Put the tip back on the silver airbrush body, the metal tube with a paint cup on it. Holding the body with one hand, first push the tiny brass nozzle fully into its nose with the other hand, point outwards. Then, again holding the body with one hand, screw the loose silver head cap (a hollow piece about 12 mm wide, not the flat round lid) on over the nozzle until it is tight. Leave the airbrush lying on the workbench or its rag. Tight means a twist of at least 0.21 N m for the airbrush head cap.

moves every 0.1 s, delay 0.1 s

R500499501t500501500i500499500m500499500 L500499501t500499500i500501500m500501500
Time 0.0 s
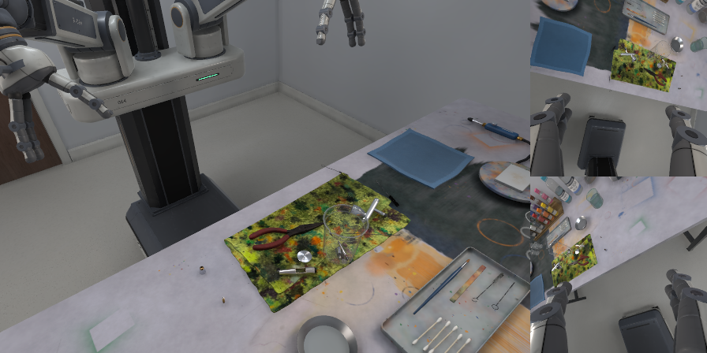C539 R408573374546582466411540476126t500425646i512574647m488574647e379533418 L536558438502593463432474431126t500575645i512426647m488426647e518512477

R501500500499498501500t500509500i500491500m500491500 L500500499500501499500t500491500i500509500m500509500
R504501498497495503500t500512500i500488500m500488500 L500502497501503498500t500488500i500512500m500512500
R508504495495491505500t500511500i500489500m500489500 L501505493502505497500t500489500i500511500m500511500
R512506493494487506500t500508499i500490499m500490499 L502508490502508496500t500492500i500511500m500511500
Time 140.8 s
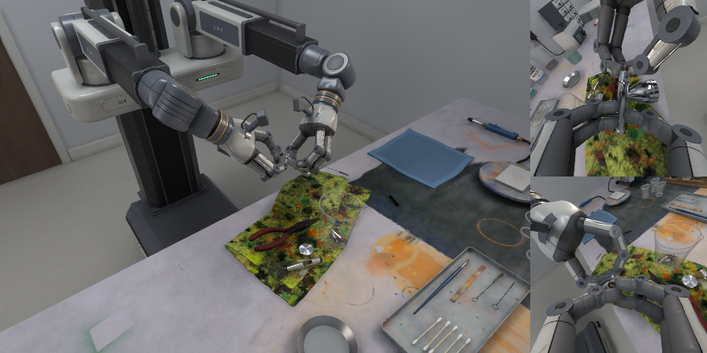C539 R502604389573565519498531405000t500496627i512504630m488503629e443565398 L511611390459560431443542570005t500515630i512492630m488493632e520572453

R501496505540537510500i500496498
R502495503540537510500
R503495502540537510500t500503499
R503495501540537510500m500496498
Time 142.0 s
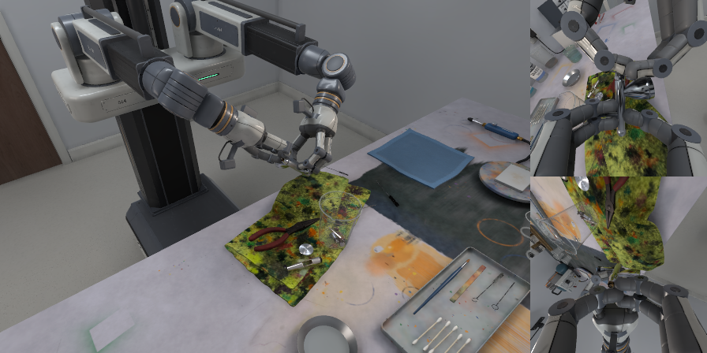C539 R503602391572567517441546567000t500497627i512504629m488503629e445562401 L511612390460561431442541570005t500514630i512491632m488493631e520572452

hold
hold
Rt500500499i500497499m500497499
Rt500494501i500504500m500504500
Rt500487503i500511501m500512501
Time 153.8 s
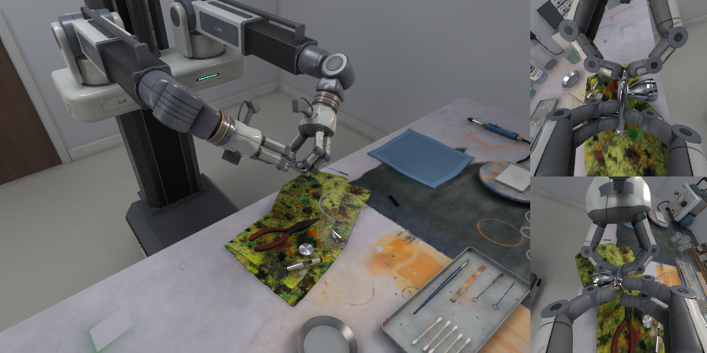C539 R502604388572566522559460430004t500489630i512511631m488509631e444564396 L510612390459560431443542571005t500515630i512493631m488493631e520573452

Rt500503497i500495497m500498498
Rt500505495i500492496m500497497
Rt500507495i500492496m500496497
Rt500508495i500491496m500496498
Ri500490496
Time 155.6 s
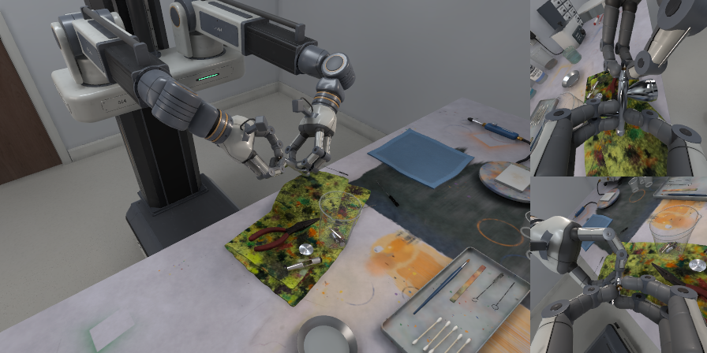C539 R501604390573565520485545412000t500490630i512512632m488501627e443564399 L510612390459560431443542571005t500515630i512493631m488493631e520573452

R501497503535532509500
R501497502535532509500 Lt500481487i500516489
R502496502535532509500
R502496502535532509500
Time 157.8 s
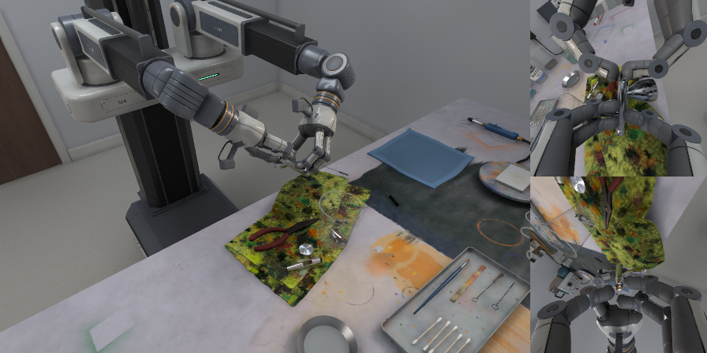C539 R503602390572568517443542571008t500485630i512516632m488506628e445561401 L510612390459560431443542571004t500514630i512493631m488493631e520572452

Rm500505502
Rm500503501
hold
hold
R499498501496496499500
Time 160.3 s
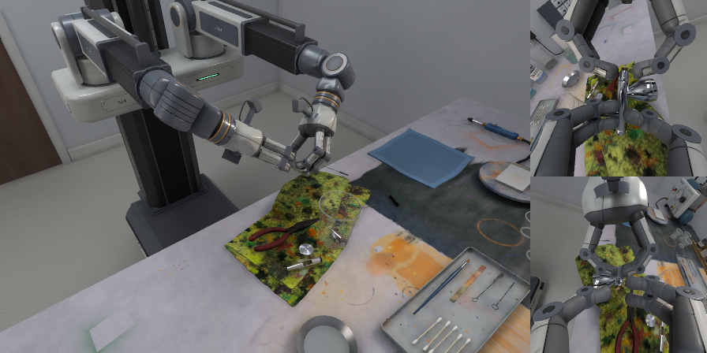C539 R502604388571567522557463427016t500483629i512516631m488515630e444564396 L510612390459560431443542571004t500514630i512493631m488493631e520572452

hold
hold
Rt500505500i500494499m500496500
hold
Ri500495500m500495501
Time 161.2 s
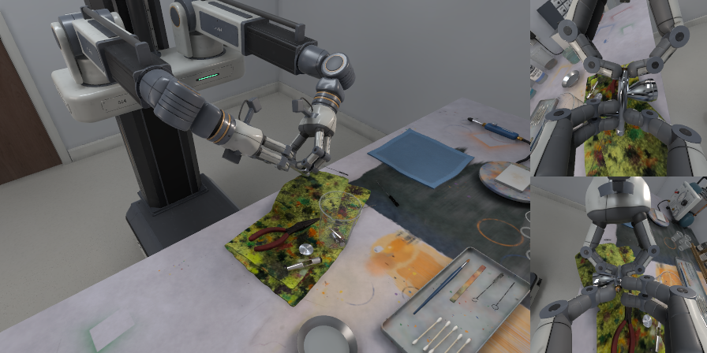C539 R502604388571567522559460430004t500488629i512511631m488509631e444564396 L510612390459560431443542571004t500514630i512493631m488493631e520573452

Rt500501498i500496498m500499498
Rt500503497i500494497m500498498
Rt500503498i500496498m500499499
Rm500499500
Ri500495498
hold
Rm500499500
R499499501503503501500t500504498
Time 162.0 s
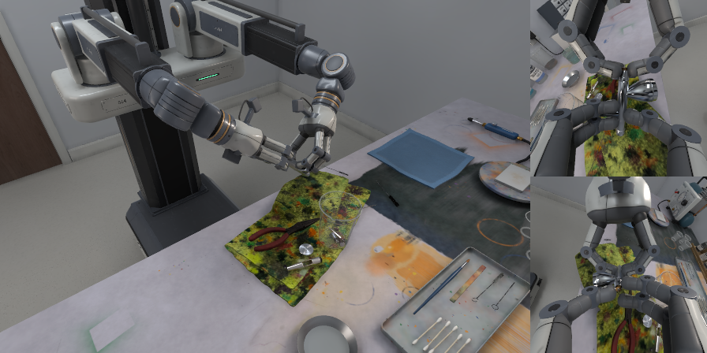C539 R502604388571567521559460430003t500489629i512511631m488506629e444564396 L510612390459560431443542571004t500515630i512493631m488493631e520572452

R499499502510509502500i500494498
R499499503519518505500m500499500
R499499503528526507500
R499499504533530509500t500505497i500493497m500499499
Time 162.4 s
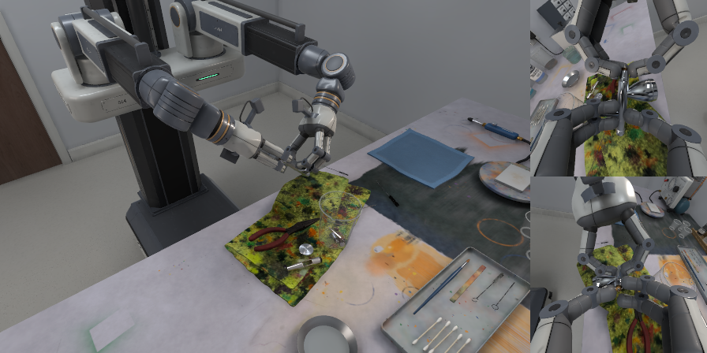C539 R502604389572567521546478414002t500489629i512511631m488505629e444564397 L510612390459560431443542571004t500515630i512493631m488493631e520573452

R499499504535532509500t500506497m500498499
R499498504535533509500t500506496i500492496
R500498504535533509500t500507496i500491496m500498499
R500498503535532509500t500507495i500490495m500498499
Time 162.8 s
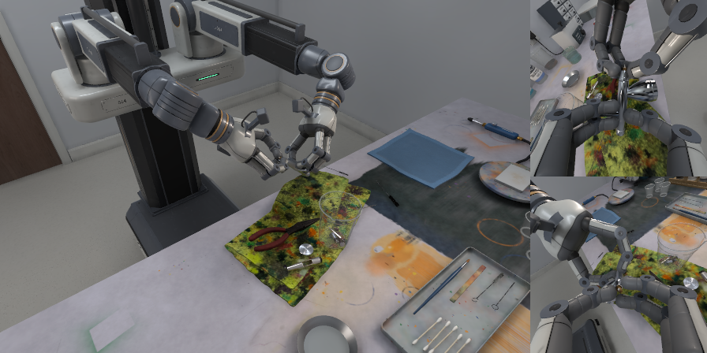C539 R501604390573566521502528404001t500489629i512511631m488503628e443564398 L510612390459560431443542571004t500515630i512493631m488493631e520573452

R500497503535532509500t500508495m500498499
R501497503535532509500
R501497503535532509500
R501497502535532509500
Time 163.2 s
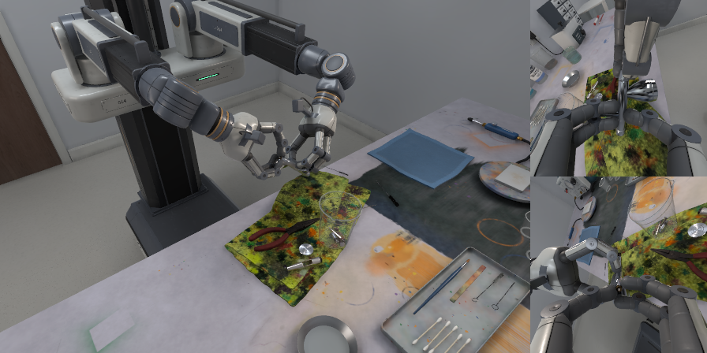C539 R502604390573565520462563432000t500489629i512512631m488502627e443564399 L510612390459560431443542571004t500515630i512493631m488493631e520573452

R501497502535532509500
R502497501535533510500
R502497501535533510500
R502497501535532509500
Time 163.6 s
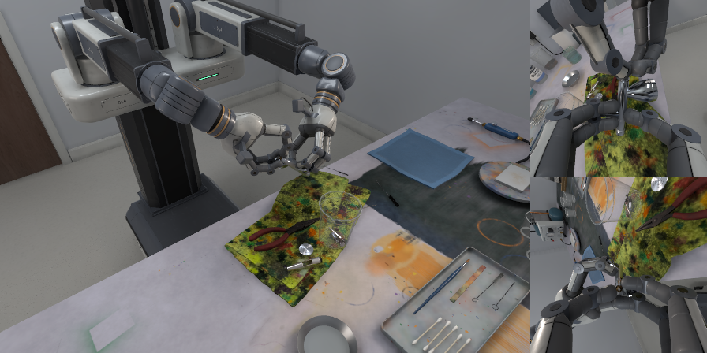C539 R502603391573566519434575493000t500489629i512512632m488501627e444563400 L510612390459560431443542571004t500515630i512493631m488493631e520573453

R501497500534532509500
R501497500531529508500
R501498500524523506500
R501498500516515504500
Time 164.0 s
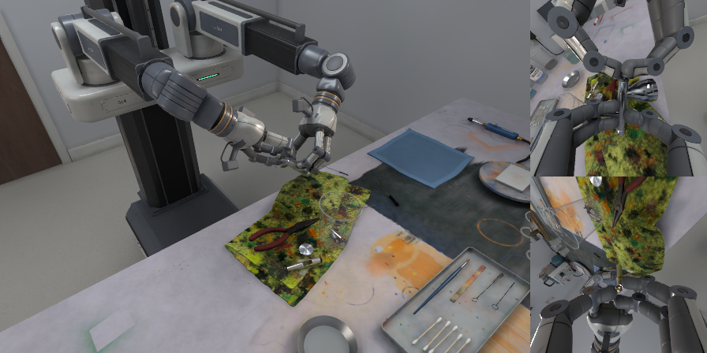C539 R503602390572567518438550560000t500490629i512512632m488501627e445562400 L510612390459560431443542571004t500515630i512493631m488493631e520573453

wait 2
Rt500507496i500489494
hold
Rt500504498i500494497
Rt500500499i500499500
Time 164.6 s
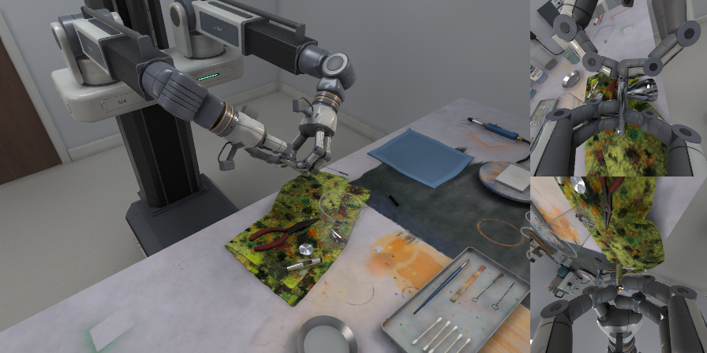C539 R503602390572567518443542570000t500489629i512512632m488501627e445562400 L511612390459560431443542571004t500514630i512493631m488493631e520572452

Rt500498500i500502500m500502500
Rt500497500i500503500m500503500 Lt500481486i500515490
Rt500495500i500505500m500505500
Rt500495500i500505499m500510501
Ri500502499m500510502
Rm500508503
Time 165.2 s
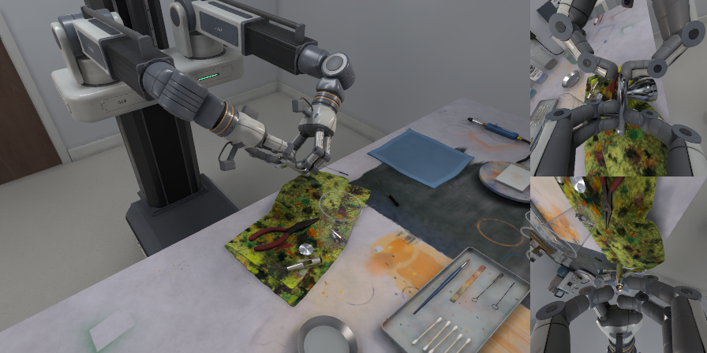C539 R503602390572567518443542570009t500485629i512516632m488506627e445562400 L510612390459560431443542571004t500514630i512493631m488493631e520572452

Rm500505502
Ri500499500
Rm500502501
hold
R499499501496496499500
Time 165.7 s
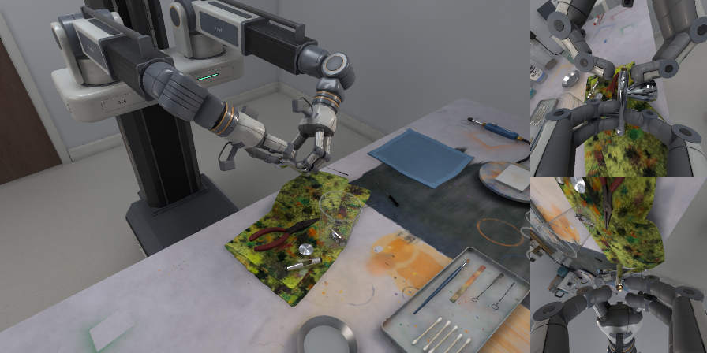C539 R503602390572567518443542570015t500483629i512516631m488515630e445562400 L510612390459560431443542571004t500514630i512493631m488493631e520572452

R499499502489489497500
R498499502479480494500
R497500502469471492500
R497500502463466490500
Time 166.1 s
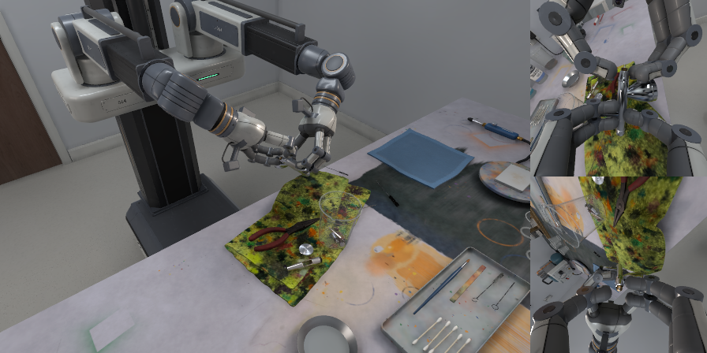C539 R503602390572567518434559547015t500483629i512516631m488515631e445562400 L510612390459560431443542571004t500514630i512493631m488493631e520572452

R497500502461464490500
R497501502460464490500
R497501501460463489500
R497501500461463489500
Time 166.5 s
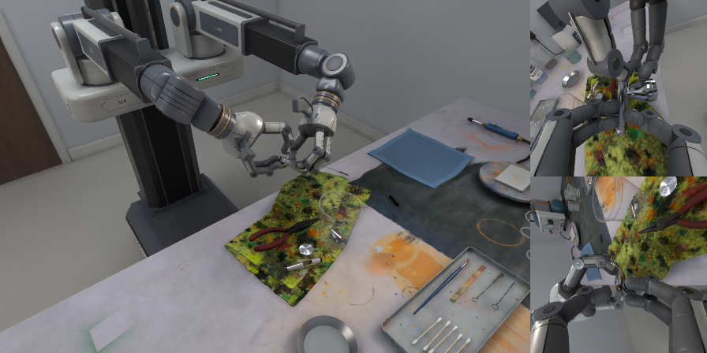C539 R502603391572566519439574473015t500483629i512516631m488515630e444563400 L510612390459560431443542571004t500514630i512493631m488493631e520572452

R498501499461463490500
R498500499460464490500
R498500498460464490500
R498500498461463490500
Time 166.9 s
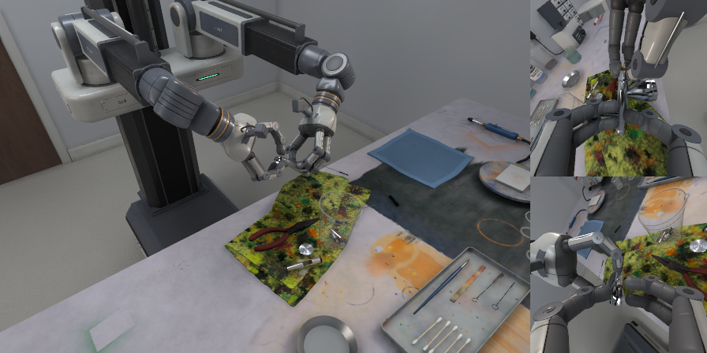C539 R502604390572566520474553419015t500483629i512516631m488515631e443564399 L510612390459560431443542571004t500514630i512493631m488493631e520572452

R499500498461463490500
R500499498461463489500
R500498498460463489500
R500498498464467491500
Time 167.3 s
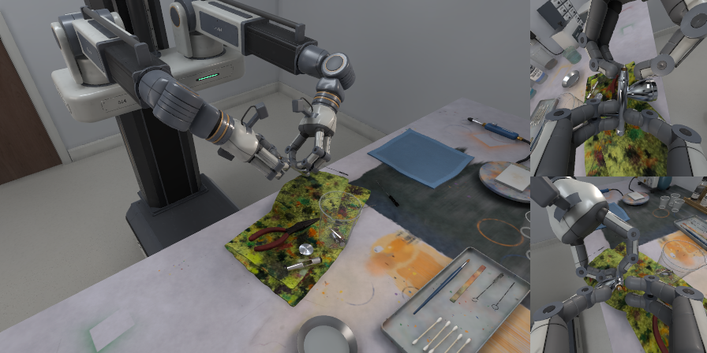C539 R501604389572566521534494406015t500483629i512516631m488515631e443564397 L510612390459560431443542571004t500514630i512493631m488493631e520572452

R500498499472475493500
R501498500483484496500
R500498501492492498500
hold
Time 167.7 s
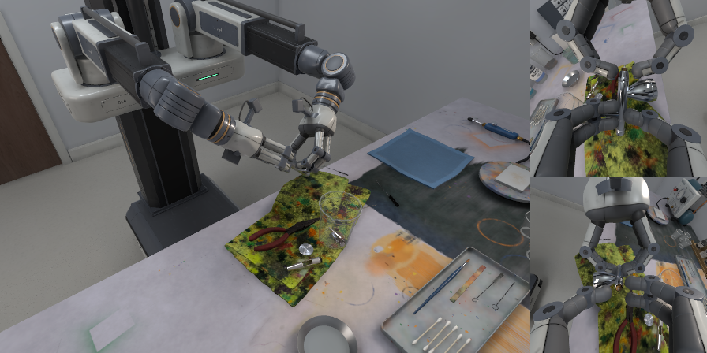C539 R502604388571567521558461428015t500483629i512516631m488515631e444564396 L510612390459560431443542571004t500514630i512493631m488493631e520572452

hold
hold
Rt500505500i500495500m500495500
hold
Rt500505500i500495500m500495500
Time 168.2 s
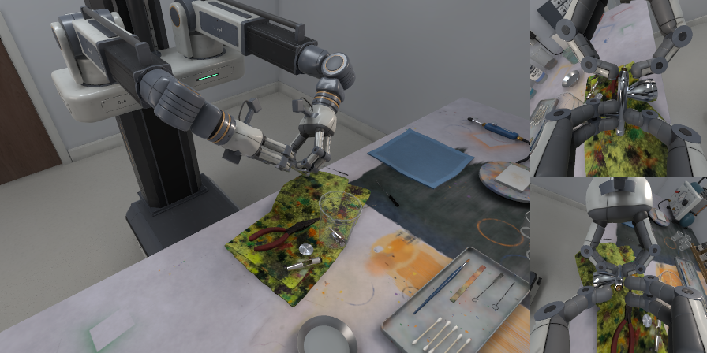C539 R502604388571567521559460430011t500485629i512514631m488513631e444564396 L510612390459560431443542571004t500514630i512493631m488493631e520572452

Rt500504500i500495500m500495500
Ri500500499m500495500
Rt500501500i500500499m500495500
Rt500500499i500497498m500499499
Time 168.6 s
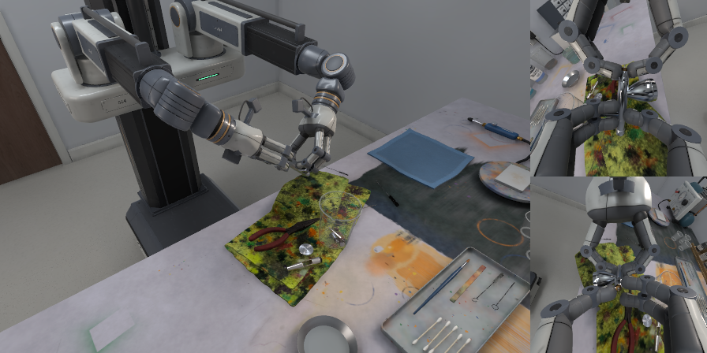C539 R502604388571567521559460430004t500489630i512511632m488508631e444564396 L510612390459560431443542571004t500514630i512493631m488493631e520573452

Rt500503498i500494498m500498498
Rt500506496i500492497m500497497
Rt500507495i500491496m500496497
Rt500508495m500496498
Ri500490495
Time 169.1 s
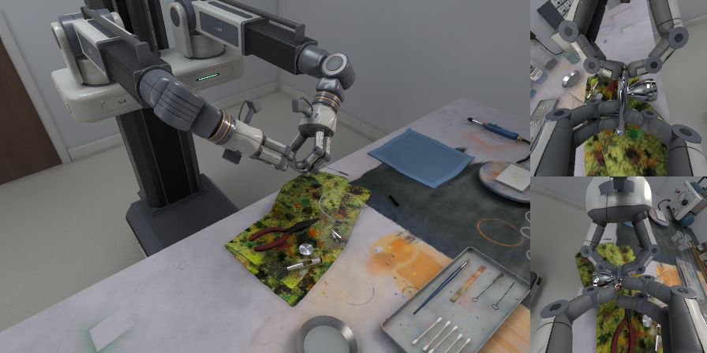C539 R502604388571567521559460430001t500489629i512512631m488503628e444564396 L510612390459560431443542571004t500514630i512493631m488493631e520573452

hold
hold
R499499501503503501500
R499499501509509502500
R499499502518517504500
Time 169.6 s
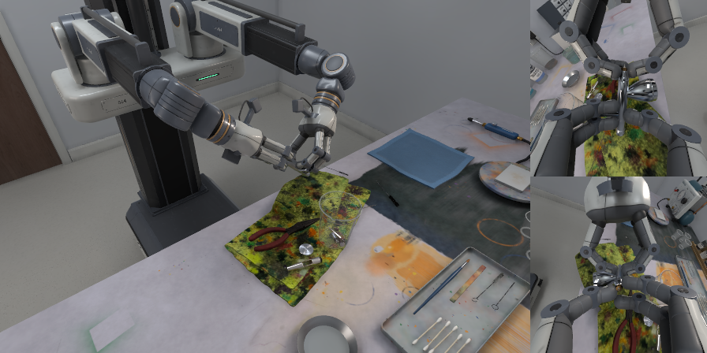C539 R502604388571567521557462427000t500490629i512512631m488502627e444564396 L510612390459560431443542571004t500514630i512493631m488493631e520573452

R499499503526524507500
R499499504530528508500
R499498504531529508500
R499498504532529508500
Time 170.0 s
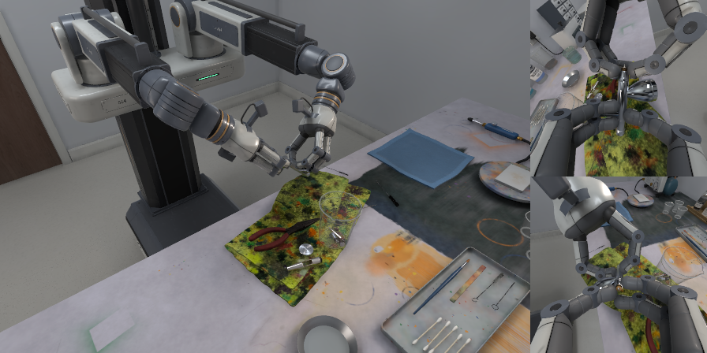C539 R501604389572567521529499404000t500490629i512512631m488502627e444564397 L510612390459560431443542571004t500514630i512493631m488493631e520573452

R500498504532530508500
R500498504532530509500
R501497503532530509500
R501497503532529508500
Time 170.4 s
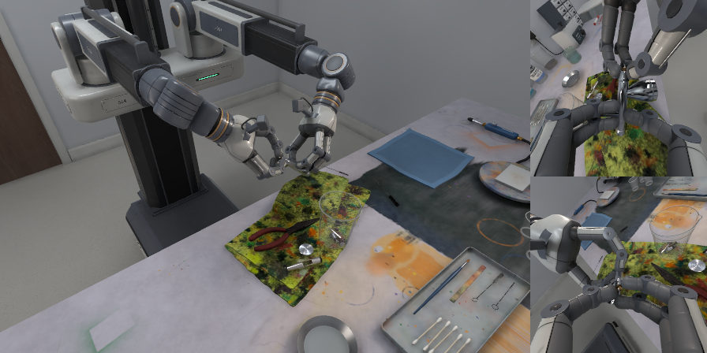C539 R501604390572566520485543411000t500490629i512512631m488502627e443564399 L510612390459560431443542571004t500514630i512493631m488493631e520573452

R501497503532530508500
R501497502532530508500
R501496502532530508500
R502496502532529508500
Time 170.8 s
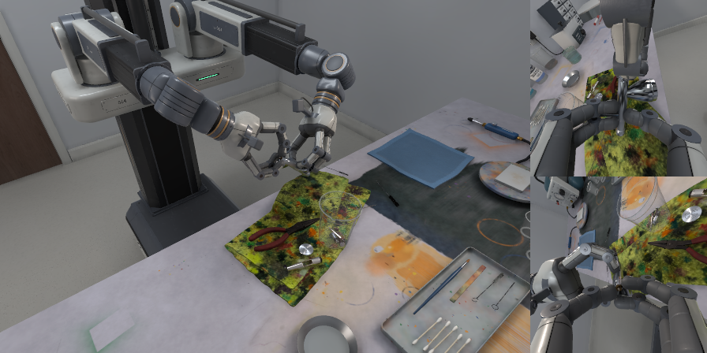C539 R502603391573566519448571453000t500490629i512512631m488502627e443563400 L511612390459560431443542571004t500514630i512493631m488493631e520573452

R502496501532529508500
R502497501532530508500
R502497500532530508500
R501497500529526507500
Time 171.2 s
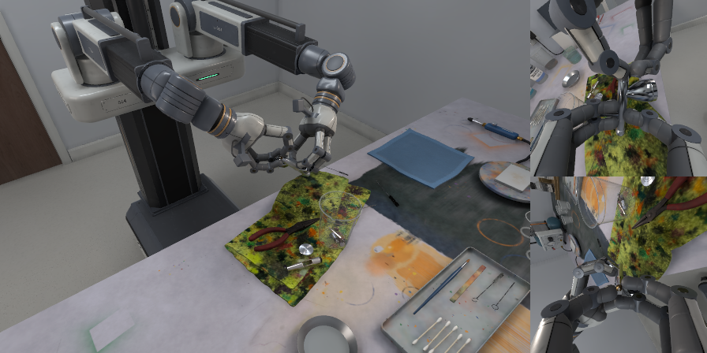C539 R503603391573566519431571514000t500490629i512512631m488502627e444563400 L511612390459560431443542571004t500514630i512493631m488493631e520572452

R501497500523521506500
R501498500514513504500
R500498501506506502500
hold
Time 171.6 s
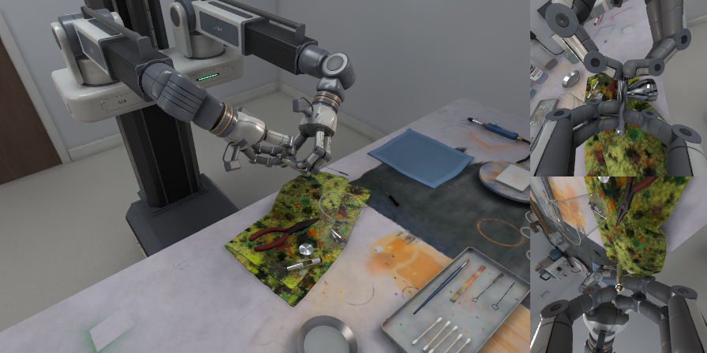C539 R503602390572567519435557550000t500490629i512512631m488502627e445562400 L511611390459560431443542571004t500514630i512492631m488493631e520572452

R500499501
hold
Rt500504498i500494498
Rt500500501i500499500
Rt500498500i500501500m500502500
Rt500497500i500503500m500503500
Rt500495499i500505499m500505500
Rt500495500i500506500m500509502
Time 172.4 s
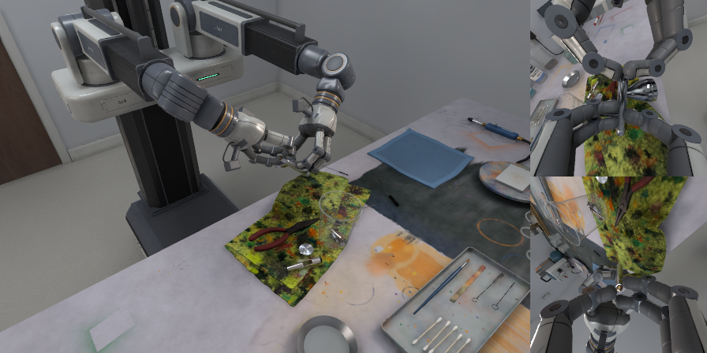C539 R503602390572567518435557551001t500489630i512513632m488502627e445562400 L510612390459560431443542571004t500514630i512493631m488493631e520572452

Ri500503499m500510502
Ri500500499m500508502
Rm500505502
Ri500498500
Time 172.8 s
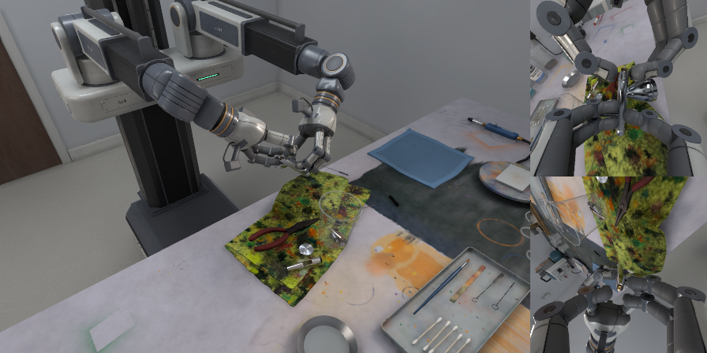C539 R503602390572567518435557550013t500484629i512517631m488511629e445562400 L510612390459560431443542571004t500514630i512493631m488493631e520572452

Rm500502501
hold
R499498501496496499500
R499499501488489497500
R498499501478480494500
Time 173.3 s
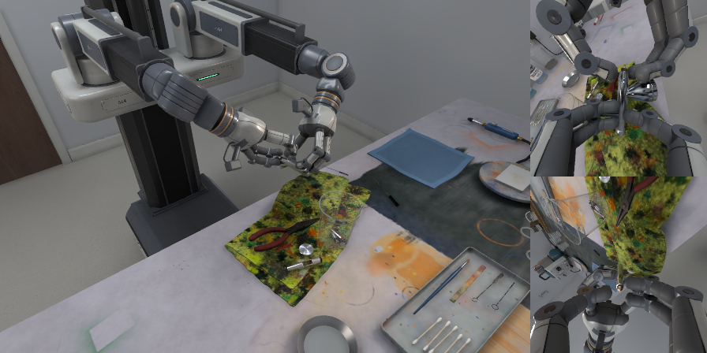C539 R503602390572567519433559545015t500483630i512515631m488515630e445562400 L510612390459560431443542571004t500514630i512493631m488493631e520572452

R497500502469471492500
R497500502463466490500
R497501501461464490500
R497501500461463490500
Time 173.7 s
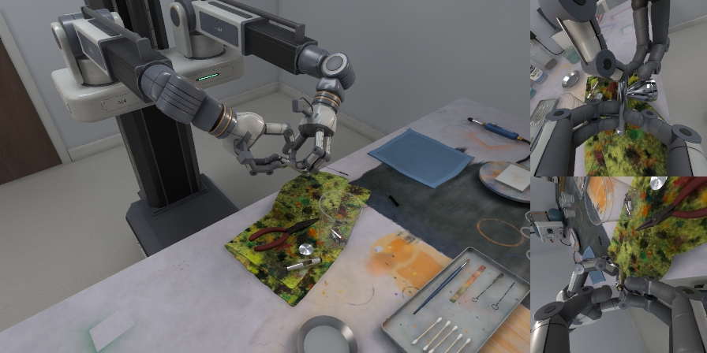C539 R503603391573566519435575486015t500483630i512515631m488515630e444563400 L510612390459560431443542571004t500514630i512493631m488493631e520572452

R497501500461463490500
R498500499461463489500
R498500499460464489500
R499500498460464489500
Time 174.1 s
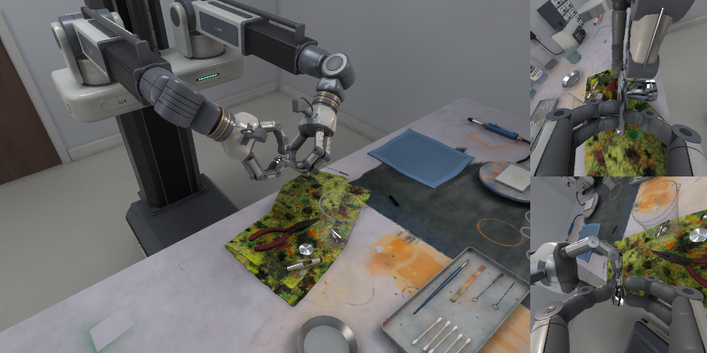C539 R502604390572566521472555421015t500483630i512515631m488515630e444564399 L510612390459560431443542571004t500514630i512493631m488493631e520572452

R499500498460463490500
R499500498461463490500
R499499498461463490500
R500498498461464490500
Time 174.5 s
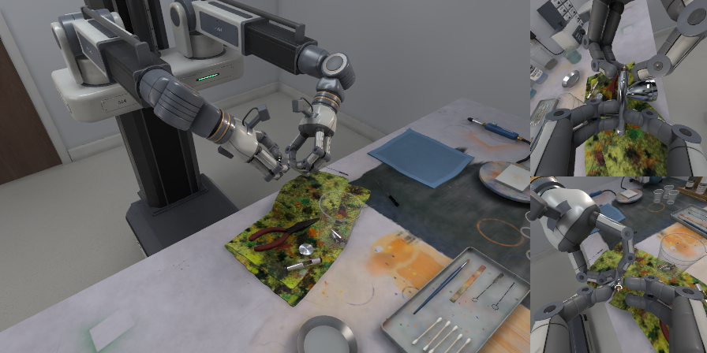C539 R502604389572567521519510402015t500483630i512515631m488515630e444564397 L510612390459560431443542571004t500514630i512493631m488493631e520572452

R501498498460464490500
R501498499464467491500
R501498499472474493500
R500498500483483495500
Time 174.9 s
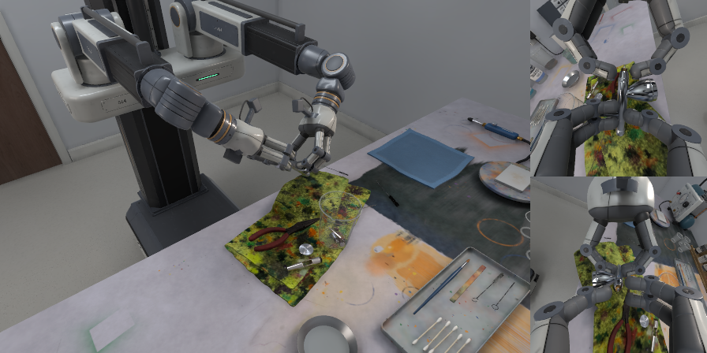C539 R502604388571568520563453438015t500483630i512515631m488515630e445563397 L510612390459560431443542571004t500514630i512493631m488493631e520572452

R499498501492492498500
R499498501
hold
hold
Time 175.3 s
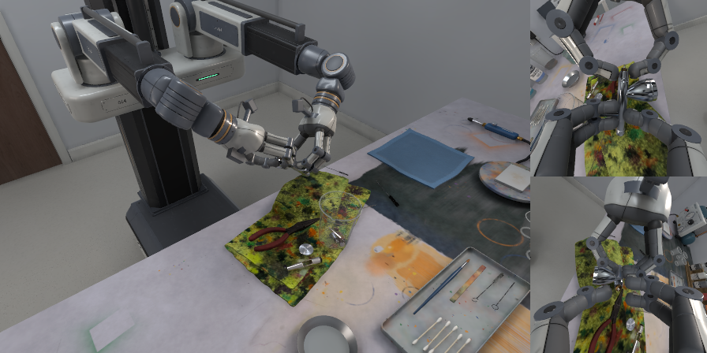C539 R502604388570568521567445450015t500483630i512515631m488515630e445563396 L510612390459560431443542571004t500514630i512493631m488493631e520572452

Rt500505500i500495500m500496501
hold
Rt500505500i500495500m500495500
Rt500504500i500495500m500494500
Rt500503500i500495500m500494500
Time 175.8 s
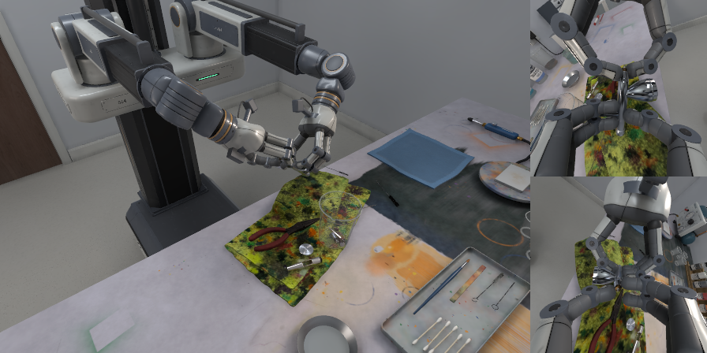C539 R502604388570568521567445450006t500488630i512511631m488512631e445563396 L510612390459560431443542571004t500514630i512493631m488493631e520572452

Rt500498500i500499500m500495500
Rt500503497i500496497m500498498
Rt500510493i500490494m500493495
Rt500517488i500485491m500489492
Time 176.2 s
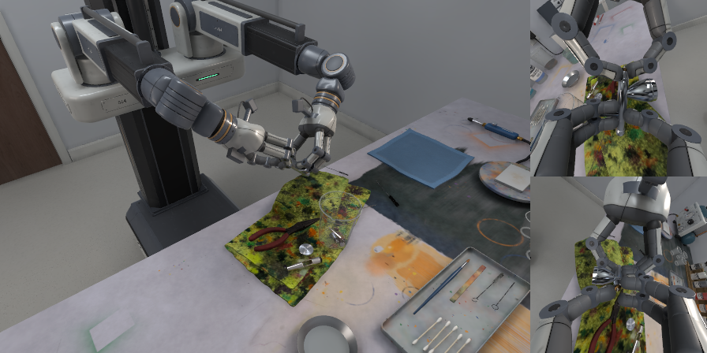C539 R502604388570568521567445450003t500488630i512510631m488506630e445563396 L510612390459560431443542571004t500514630i512493631m488493631e520573452

Ri500485490
Rt500517487i500482489m500493496
Rt500518487i500481488m500494497
Ri500480488
Rt500518486m500494496
Rt500519485i500478487m500493496
Rt500520485i500478486m500493495
R500499501501501500500
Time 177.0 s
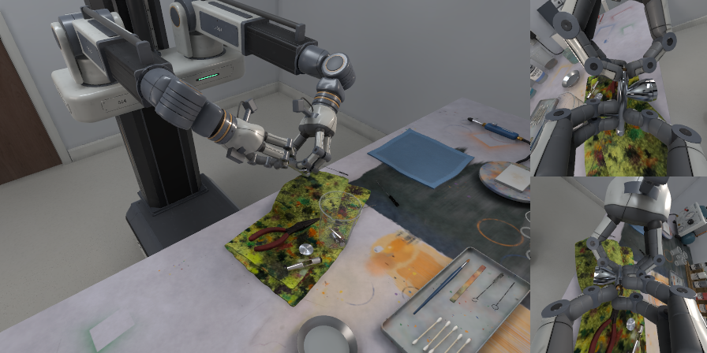C539 R502604388571568521567445450000t500490630i512512632m488498626e445563396 L511612390459560431443542571004t500514630i512492631m488493631e520573452

R500499501504504501500
R500499501507507502500
R499499501510509502500
R499499501511510503500
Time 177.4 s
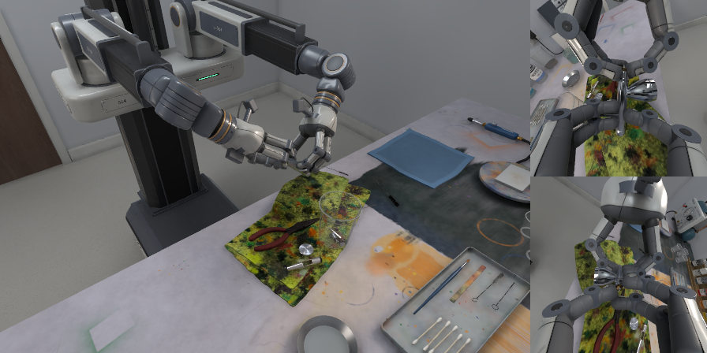C539 R502604388571568521565449444000t500490630i512512632m488498626e445563396 L511612390459560431443542571004t500514630i512492631m488493631e520573452

R499499502512511503500
R500499502512512503500
R500499502512512503500
R500499502512511503500
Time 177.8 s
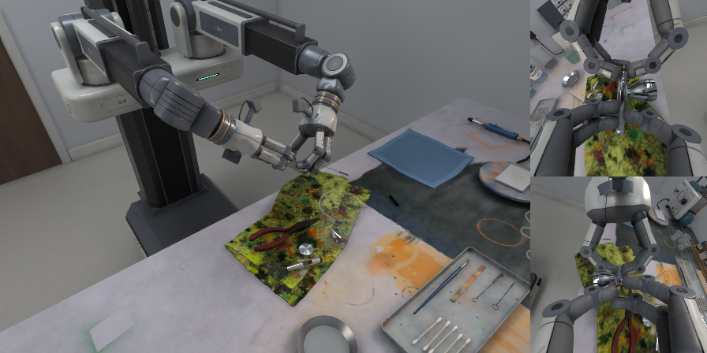C539 R502604388571567521557462427000t500491630i512512632m488498626e444564397 L510612390459560431443542571004t500514630i512492631m488493631e520573452

R500499502512511503500
R500499501511510503500
R500499501509508503500
R500499501506505502500
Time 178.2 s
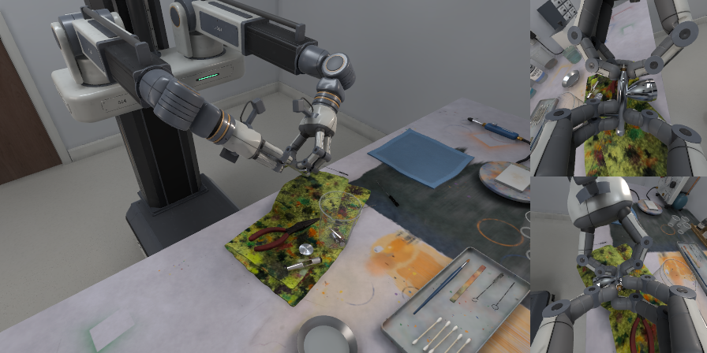C539 R502604388571567521546478414000t500491630i512512632m488498626e444564397 L511612390459560431443542571004t500514630i512492631m488493631e520573452

hold
hold
R500499501502502500500
R500499502504504501500
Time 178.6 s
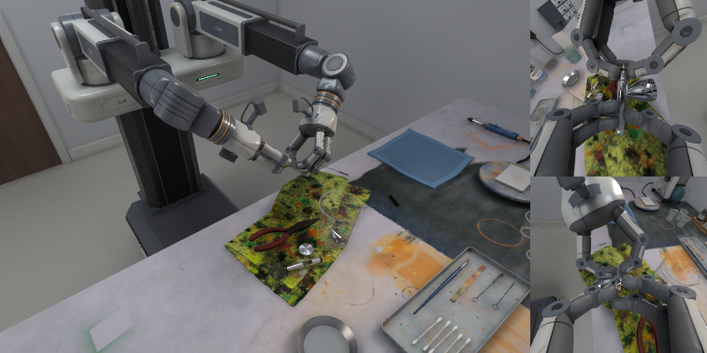C539 R502604388571567521542483411000t500491630i512512632m488498626e444564397 L511612390459560431443542571004t500514630i512492631m488493631e520573452

R500499502507507502500
R500498502509508503500i500476485m500493495
R500499502510509503500
R500499502510509502500
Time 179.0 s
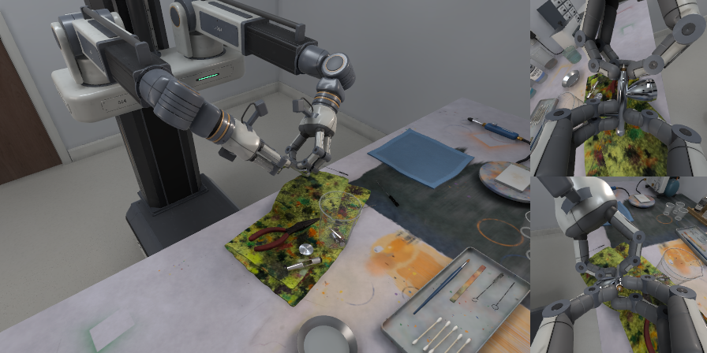C539 R501604389571567521534493406000t500491630i512512633m488498626e444564397 L511612390459560431443542571004t500514630i512492631m488493631e520573452

R500499502509508502500
R500499501506506502500
R500499501503503501500
hold
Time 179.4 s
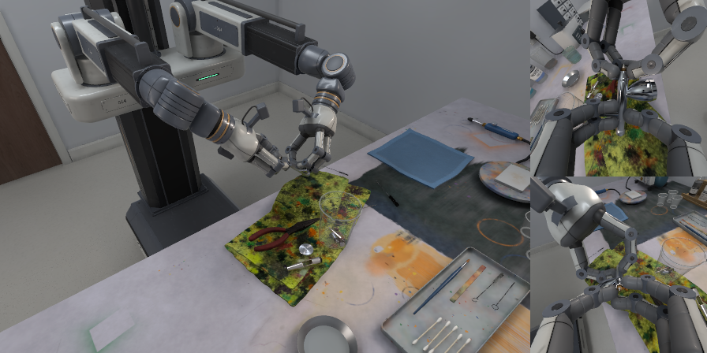C539 R501604389571567521524505403000t500491630i512512633m488498626e444564397 L511612390459560431443542571004t500514630i512492631m488493631e520573452

hold
R500499501502502501500
R500499501504504501500
R500498502507506502500
